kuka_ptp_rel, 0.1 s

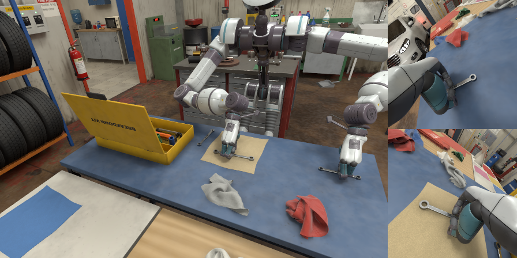R joints 75 23 -63 104 21 -91 67, 733 28 1, 0 1 -100, 100 -9 -1, 2, tips 24 43 132, 27 76 134, 8 56 116. L joints 99 77 -95 105 53 -42 47, 698 479 -1, 0 0 -100, -100 -3 0, 1, tips 25 -42 133, 27 -71 135, 9 -56 78. Torso joints 456. Base. Camera 1564 294 668, -76 -41 -51, -44 89 -7

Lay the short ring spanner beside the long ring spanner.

R: GRIP(12.2)
R: SET_thumb({thumb_x 0.0, thumb_y -1.8, thumb_z 0.0})
R: SET_index({index_x -0.1, index_y 1.3, index_z 0.5})
R: SET_middle({middle_x 0.0, middle_y 0.3, middle_z -7.4})
L: GRIP(0.5)
